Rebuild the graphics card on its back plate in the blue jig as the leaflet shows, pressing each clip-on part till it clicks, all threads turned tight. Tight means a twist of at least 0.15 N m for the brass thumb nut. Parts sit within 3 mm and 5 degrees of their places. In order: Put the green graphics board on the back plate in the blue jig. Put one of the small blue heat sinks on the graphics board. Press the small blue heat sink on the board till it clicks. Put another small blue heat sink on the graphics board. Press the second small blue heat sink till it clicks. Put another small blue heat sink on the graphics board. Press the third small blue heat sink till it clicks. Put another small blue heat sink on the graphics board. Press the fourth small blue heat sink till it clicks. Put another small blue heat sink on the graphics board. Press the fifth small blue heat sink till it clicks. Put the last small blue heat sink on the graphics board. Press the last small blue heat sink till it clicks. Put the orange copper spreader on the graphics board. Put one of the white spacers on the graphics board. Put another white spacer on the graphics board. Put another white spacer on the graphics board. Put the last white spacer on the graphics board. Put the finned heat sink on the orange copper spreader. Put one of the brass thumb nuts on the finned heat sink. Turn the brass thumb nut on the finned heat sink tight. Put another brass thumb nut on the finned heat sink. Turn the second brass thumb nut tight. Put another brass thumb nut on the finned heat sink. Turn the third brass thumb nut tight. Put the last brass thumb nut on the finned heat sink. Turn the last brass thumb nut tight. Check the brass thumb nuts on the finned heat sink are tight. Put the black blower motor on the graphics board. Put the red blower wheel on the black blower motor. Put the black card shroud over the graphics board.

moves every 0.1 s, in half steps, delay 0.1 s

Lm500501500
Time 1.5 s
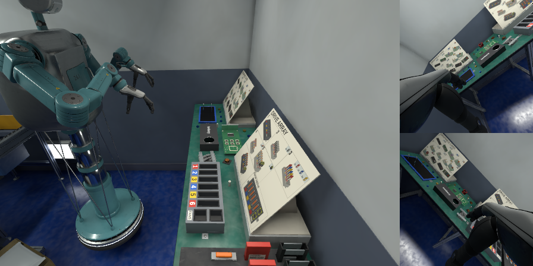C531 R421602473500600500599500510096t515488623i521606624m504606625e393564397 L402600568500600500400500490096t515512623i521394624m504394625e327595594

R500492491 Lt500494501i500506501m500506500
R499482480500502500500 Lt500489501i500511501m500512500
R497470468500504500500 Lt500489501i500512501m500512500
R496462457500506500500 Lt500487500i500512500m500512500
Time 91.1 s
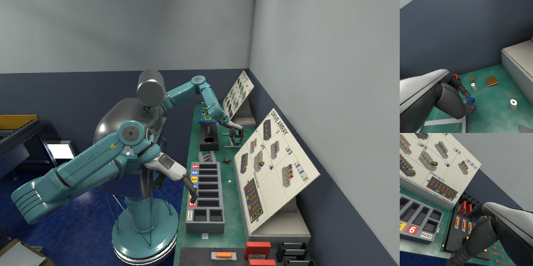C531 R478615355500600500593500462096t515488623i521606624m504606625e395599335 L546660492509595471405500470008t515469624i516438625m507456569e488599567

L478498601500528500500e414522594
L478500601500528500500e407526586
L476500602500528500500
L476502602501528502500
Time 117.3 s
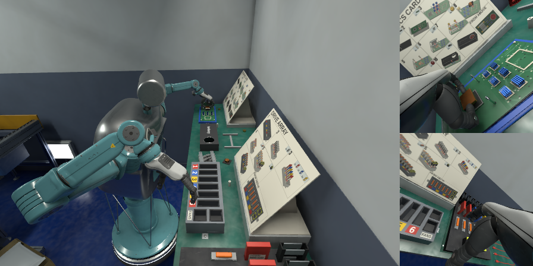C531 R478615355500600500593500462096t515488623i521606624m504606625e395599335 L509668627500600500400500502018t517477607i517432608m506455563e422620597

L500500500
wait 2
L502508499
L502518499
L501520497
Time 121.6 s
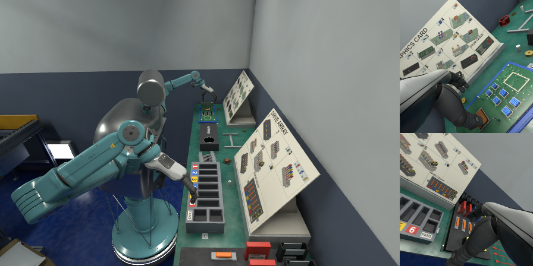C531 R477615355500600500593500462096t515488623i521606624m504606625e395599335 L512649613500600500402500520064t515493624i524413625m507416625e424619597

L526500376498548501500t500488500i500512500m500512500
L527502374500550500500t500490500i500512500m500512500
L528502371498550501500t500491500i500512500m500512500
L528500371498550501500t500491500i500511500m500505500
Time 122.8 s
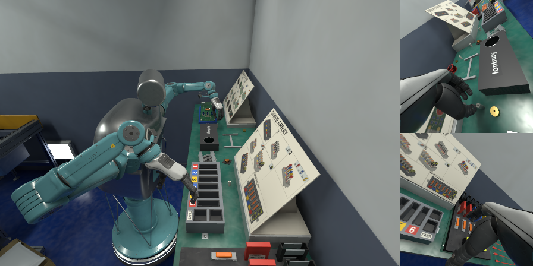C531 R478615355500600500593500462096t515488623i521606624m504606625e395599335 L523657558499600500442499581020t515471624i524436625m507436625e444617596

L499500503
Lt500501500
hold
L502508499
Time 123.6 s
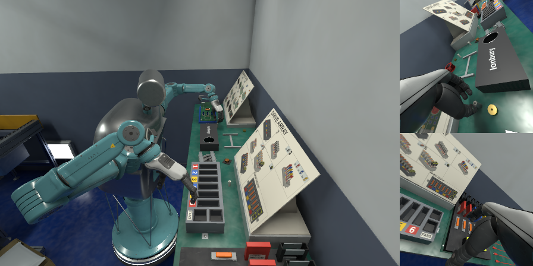C531 R477615355500600500593500462096t515488623i521606624m504606625e395599335 L524663558500600500442500581022t515472625i524435625m507435625e443618596

L500536500
L500522500
hold
hold
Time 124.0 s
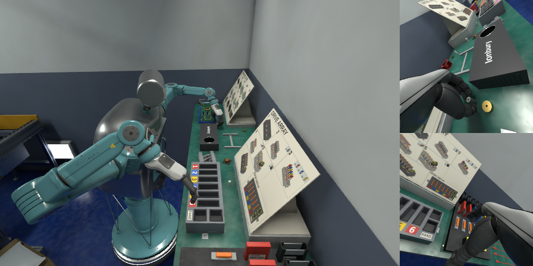C531 R477615355500600500593500462096t515488623i521606624m504606625e395599335 L524668558500600500442500581022t515472625i524435625m507435625e443618596

Lt500498500
Lt500494500i500503501m500504501
hold
Lt500494500i500504500m500505500
Lt500495500i500506500m500506500
Lt500495500i500506500m500506500
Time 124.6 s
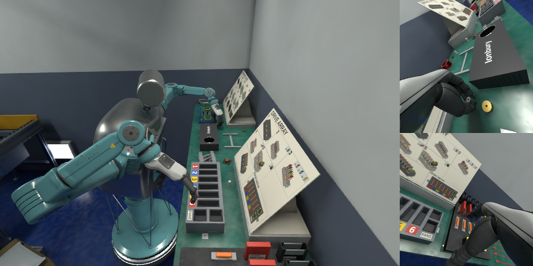C531 R477615355500600500593500462096t515488623i521606624m504606625e395599335 L524668558500600500442500581014t515466625i524438626m507439626e443618596

Lt500495500i500506500m500505500
Lt500495500i500507500m500506500
Lt500497499i500502499m500502499
Lt500493497i499503498m500503498
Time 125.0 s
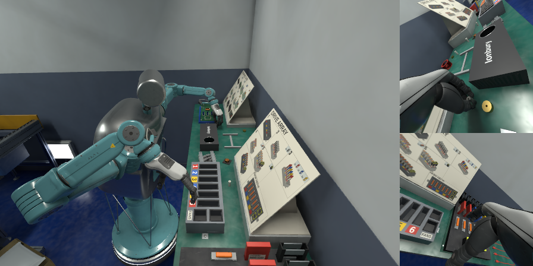C531 R477615355500600500593500462096t515488623i521606624m504606625e395599335 L524668558500600500442500581005t515463625i524443626m507444626e443618596

hold
L500490500
L500474500t501494498
L501450502
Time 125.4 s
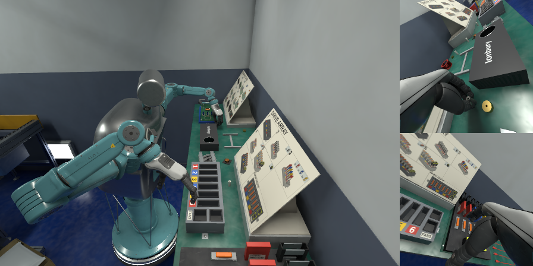C531 R478615355500600500593500462096t515488623i521606624m504606625e395599335 L524667558500600500442500581004t515462624i524444625m507444625e443618596

L502430504498498501500
L505434522498490501500
L508450550500482500500
L512474579500474500500
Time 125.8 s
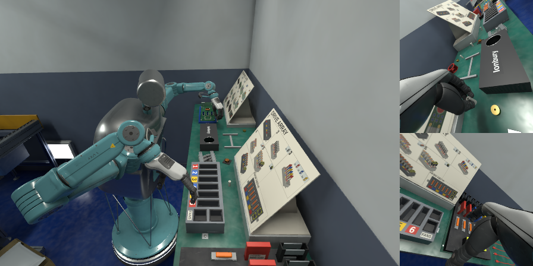C531 R477615355500600500593500462096t515488623i521606624m504606625e395599335 L524656560500600499439500580004t515462624i524444625m507444625e444617596

L516490595500470500500
L516500604500466500500
L513500608501464502500
L507500609503464501500
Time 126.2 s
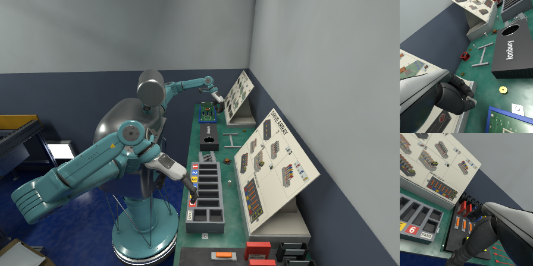C531 R478615355500600500593500462096t515488623i521606624m504606625e395599335 L528652582500600499422501563004t515462624i524444625m507444625e441617597

L500500608502464499500
L491500608502462499500
L484500608502462499500
L476500605502464499500
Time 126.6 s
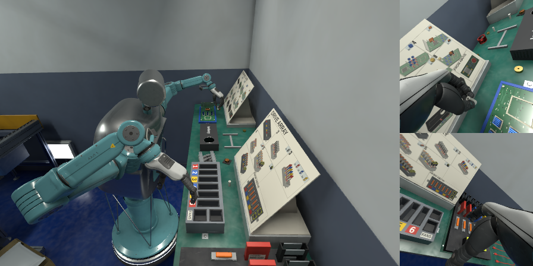C531 R477615355500600500593500462096t515488623i521606624m504606625e395599335 L527652601500600499410500543004t515462624i524444625m507444625e440617597

L470500603500464500500
L468500600500464500500
L467500593503466501500
L472500577503474501500
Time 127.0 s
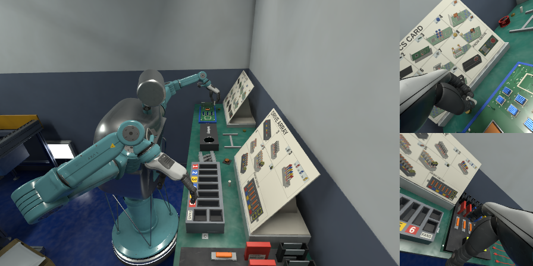C531 R477615355500600500593500462096t515488623i521606624m504606625e395599335 L522652623500600498402501518004t515462624i524444625m507444625e437616597

L481500555502482499500
L489500531500488500500
L496500513
hold
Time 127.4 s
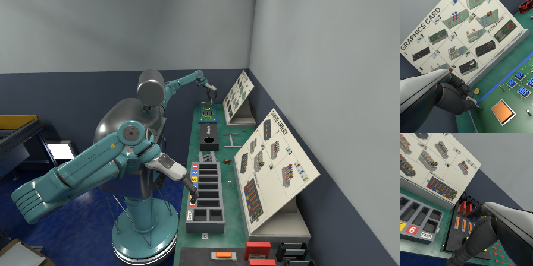C531 R477615355500600500593500462096t515488623i521606624m504606625e395599335 L517652636500600499400500503004t515462624i524444625m507444625e438616597

hold
hold
L497506499503502496500
L495512498503502494500
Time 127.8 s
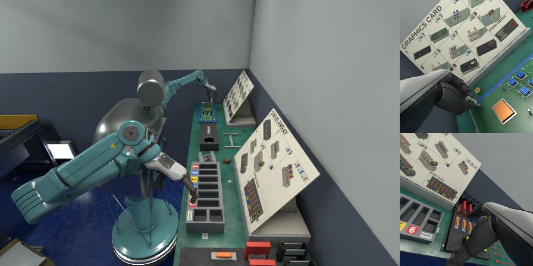C531 R477615355500600500593500462096t515488623i521606624m504606625e395599335 L517652636500600499400500503004t515462624i524444625m507444625e438616597

L496512500503500494500
L497510499t502494498
L498512501501500497500
L500512500
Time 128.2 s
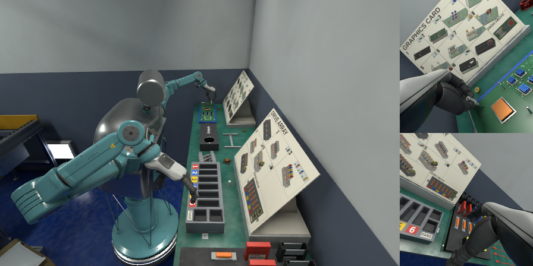C531 R477615355500600500593500462096t515488623i521606624m504606625e395599335 L517655636504600501400504503004t516462624i524443625m507444625e434616597

hold
hold
hold
L500508500
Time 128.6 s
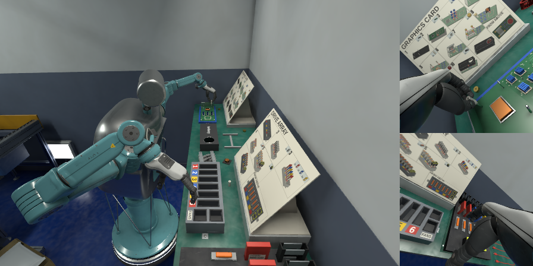C531 R478615355500600500593500462096t515488623i521606624m504606625e395599335 L517656636504600501400504503004t516462624i524443625m507444625e433616597

L500518500
L500530500
L500534500
L500534500
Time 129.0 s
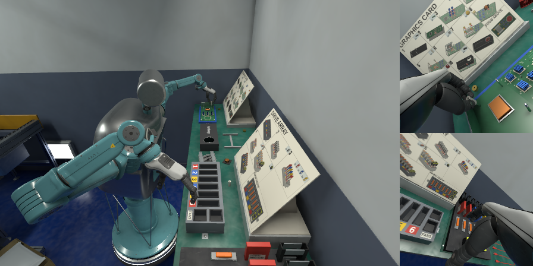C531 R477615355500600500593500462096t515488623i521606624m504606625e395599335 L517660636504600501400504503004t516462624i524443625m507444625e433617597

L500526500
L500514500
hold
hold
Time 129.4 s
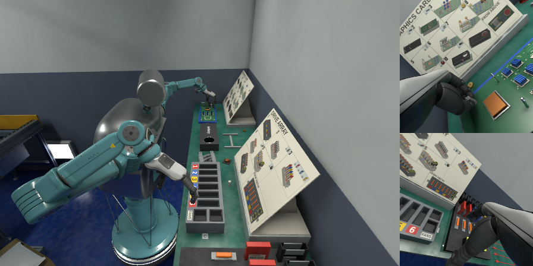C531 R477615355500600500593500462096t515488623i521606624m504606625e395599335 L517665636504600501400504503004t516462624i524443625m507444625e433617597

Lt500496499i499502499
Lt500499500i500501500m500501500
L500498500t500501500i500499500m500499500
L500494500t500501500i500499500m500498500
L500478500t500502500i500498500m500498500
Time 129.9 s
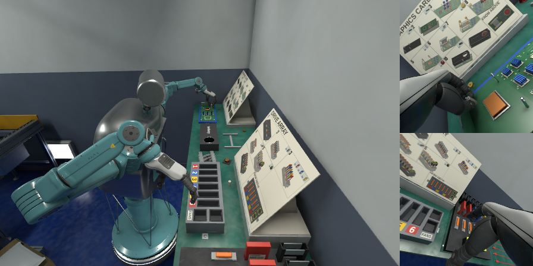C531 R477615355500600500593500462096t515488623i521606624m504606625e395599335 L517665636504600501400504503005t516463625i524443626m507444626e433617597

L499462498t500502500i500497500m500497500
L500454496t500505500i500494500m500493500
L503456487500504500500t500507500i500494500m500493500
L508472464500510500500
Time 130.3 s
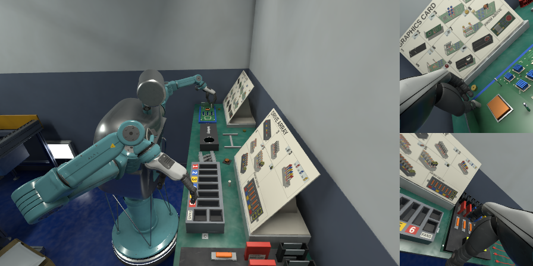C531 R477615355500600500593500462096t515488623i521606624m504606625e395599335 L517658635504600501400504503011t516466624i524440625m507440625e433616597

L513490437500516500500
L516498409499524503500
L519500389499530503500
L523500375498534501500
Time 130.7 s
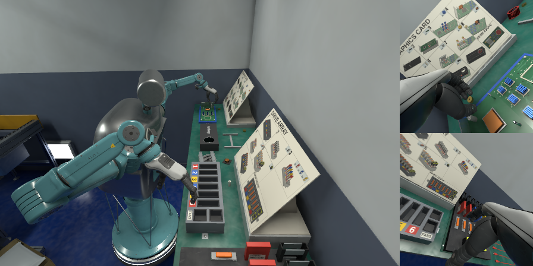C531 R477615355500600500593500462096t515488623i521606624m504606625e395599335 L519654623504600501401504514022t515471624i524435625m507435626e431616597

L523500371500534500500
L524500368498534501500
L526500367498536501500
L529500368498536501500
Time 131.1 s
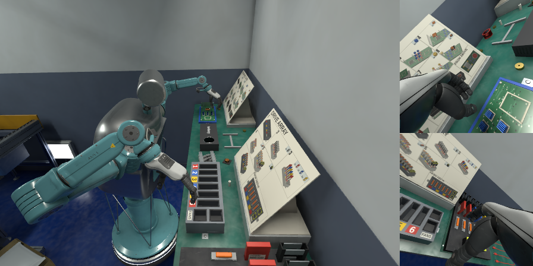C531 R477615355500600500593500462096t515488623i521606624m504606625e395599335 L524654597503600501407503538022t515472624i524435625m507435626e431615597

L530500370498536501500
L531502369499536503500
L537500371500534500500
L539500372500534500500e584508484
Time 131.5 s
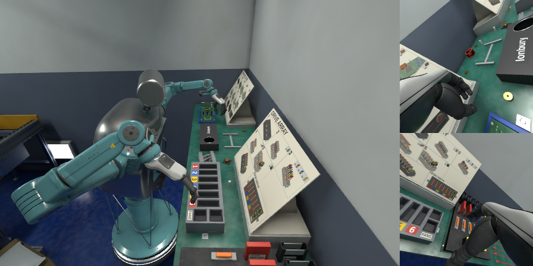C531 R477615355500600500593500462096t515488623i521606624m504606625e395599335 L530654569502600500420502560022t515472624i524435625m507435626e441617597

L542500372498536501500e593504475
L546498375500536500500
L548500376500534500500
L551500377500534500500
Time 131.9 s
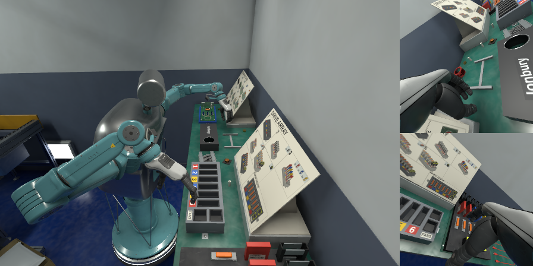C531 R477615355500600500593500462096t515488623i521606624m504606625e395599335 L538654543502600499438501578022t515472624i524435625m507435626e460619591

L553500376500534500500
L554500378500534500500e604498417
L556500378500534500500e596494407
L555500379502534499500
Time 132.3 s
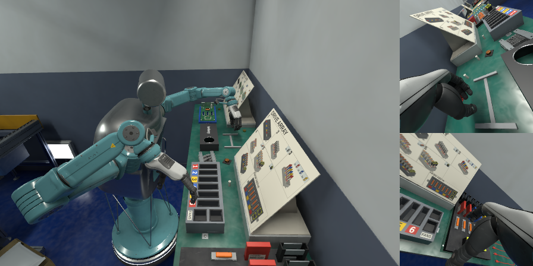C531 R477615355500600500593500462096t515488623i521606624m504606625e395598335 L551654514501600499462501593022t515472624i524435625m507435626e488619572

L554502382502534499500
L548500396500530500500
L539500414500524500500
L526510441499516498500
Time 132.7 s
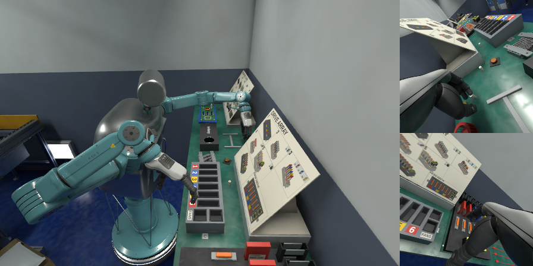C531 R478615355500600500593500462096t515488623i521606624m504606625e395599335 L560655493500600500482500598022t515472624i524435625m507435626e500619553

L515518468501508497500
L505516488
hold
L500502500
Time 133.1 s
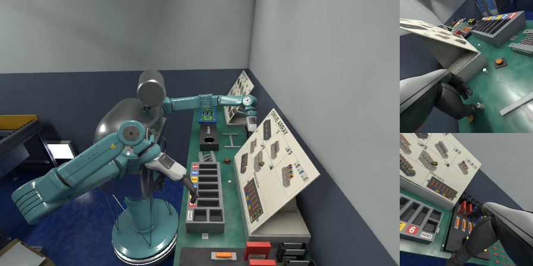C531 R478615355500600500593500462096t515488623i521606624m504606625e395599335 L564657485500600500490500599022t515472624i524435625m507435626e504620543

hold
hold
L500510500
L501524502498500501500
L501538502
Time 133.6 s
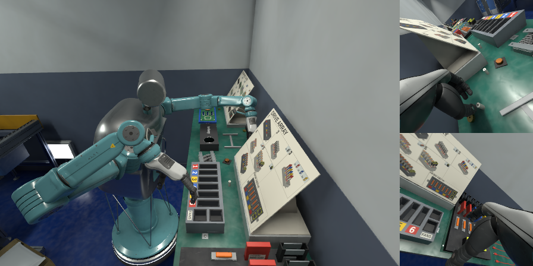C531 R477615355500600500593500462096t515488623i521606624m504606625e395599335 L564658484501600500490500599022t515472624i524435625m507435626e504620543

L501544502e499516503
L500540500
L500530500
L500518500
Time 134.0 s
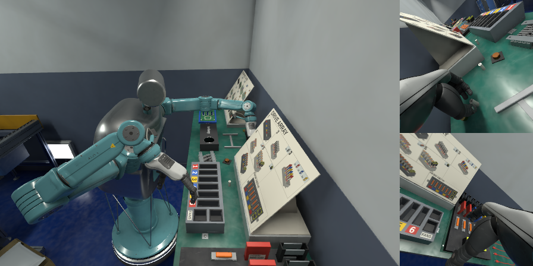C531 R477615355500600500593500462096t515488623i521606624m504606625e395599335 L564667485500600500490500599022t515472624i524435625m507435626e503624543

hold
hold
hold
Lt500494500i500505500m499506500
hold
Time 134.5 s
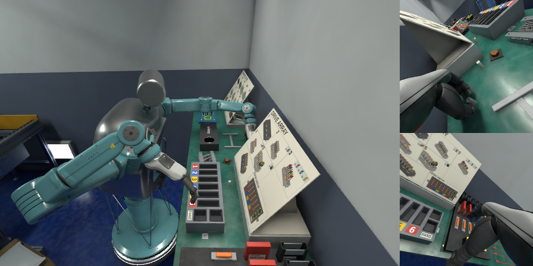C531 R477615355500600500593500462096t515488623i521606624m504606625e395599335 L564668485500600500490500599022t515472624i524435625m507435626e503625543

Li500506500m500506500
Lt500495500i500506500m500506500
Lt499496500i500506500m500506500
Lt499495500i500506500m500506500
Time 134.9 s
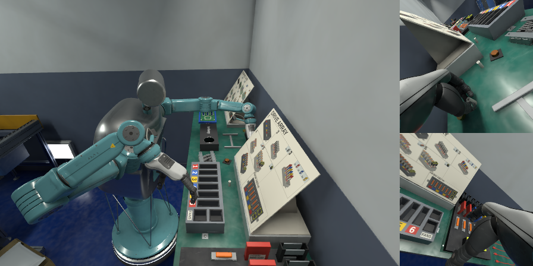C531 R477615355500600500593500462096t515488623i521606624m504606625e395599335 L564668485500600500490500599008t516465625i524442626m506443626e503625543

Lt500500499i499506499m500501499
Lt500495498i499502499m500502498
Lt501493498m500503498
Lt501494499
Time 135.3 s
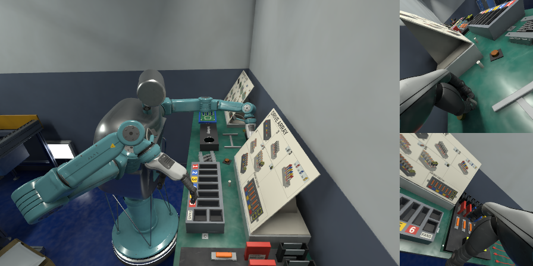C531 R477615355500600500593500462096t515488623i521606624m504606625e395599335 L564668485500600500490500599005t515465625i524446626m506445626e503625543

L500492500t501495499m500502499
L500476500
L499454503
L498434505
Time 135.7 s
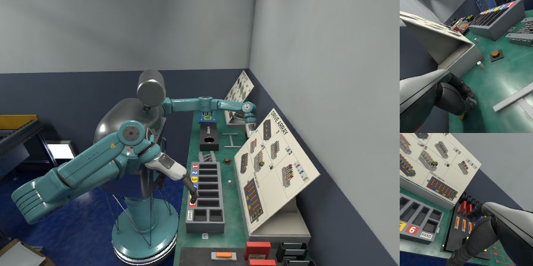C531 R478615355500600500593500462096t515488623i521606624m504606625e395599335 L564666485500600500490500599004t515464625i524445626m507444626e503624543

L492432520500494500500
L481448546501488502500
L471470574501480502500e466488583
L462488592500476500500e450496603
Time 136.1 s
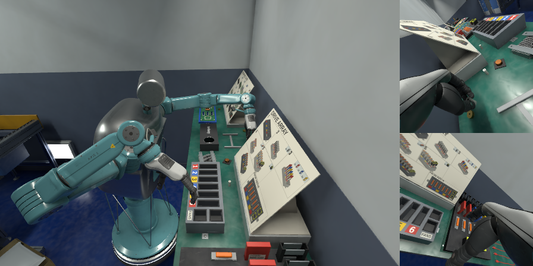C531 R477615355500600500593500462096t515488623i521606624m504606625e395599335 L562654489500600500486500599004t515464625i524445626m507444625e502619548

L457498599498472501500i499502499m499503499e438502606
L456502602498472501500t501495498i499503499e430504599
L458500603501472502500
L457500603501472502500m500503499
